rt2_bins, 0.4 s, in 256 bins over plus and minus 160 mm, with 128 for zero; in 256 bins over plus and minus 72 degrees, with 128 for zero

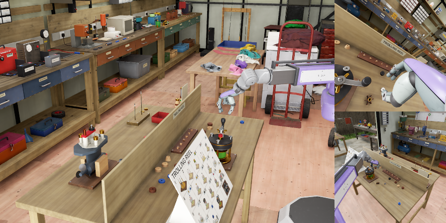R 626 359 223, 0 1 -100, 96 -29 0, 36, tips 15 22 122, 24 73 123, 7 73 123, -9 31 78, -18 32 70. Base. Camera 279 2129 907, 33 -87 -36, -93 -36 0

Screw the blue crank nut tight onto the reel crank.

0 137 61 110 128 127 99 155 128 128 128 128 128 128 128 128 128 128 128 128 128 128 128 128 128 128
